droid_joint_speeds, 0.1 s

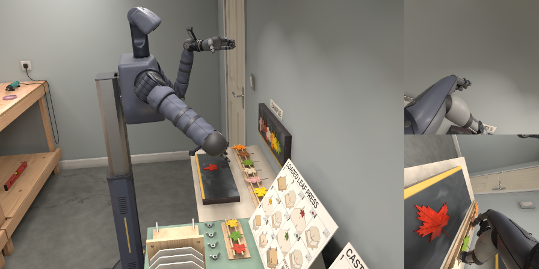R joints 50 38 -102 118 -9 -47 19, 412 -19 78, 65 -5 -76, 9 100 1, 43, tips 15 7 125, 15 86 126, 6 44 74, -9 40 66, -22 39 59. L joints 30 33 23 131 77 -74 63, 463 224 579, 28 -94 -21, -93 -20 -32, 96, tips 15 12 123, 21 -106 124, 4 -106 125, -13 -107 122, -28 -104 102. Torso joints 855. Camera 45 -1626 857, 14 92 -37, 98 -17 -5

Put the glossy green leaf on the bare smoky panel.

[0.06, -0.21, 0.13, -0.63, -0.40, 0.38, -0.01, 0.56, 0.000, 0.000, 0.000, 0.000, 0.000, 0.000, 0.000, 0.000, 0.000, 0.000, 0.000, 0.000, 0.000, 0.000, 0.000, -0.01, 0.00, 0.00, 0.00, 0.00, 0.00, -0.01, 0.00, 0.000, 0.000, 0.000, 0.000, 0.000, 0.000, 0.000, 0.000, 0.000, 0.000, 0.000, 0.000, 0.000, 0.000, 0.000, 0.002]
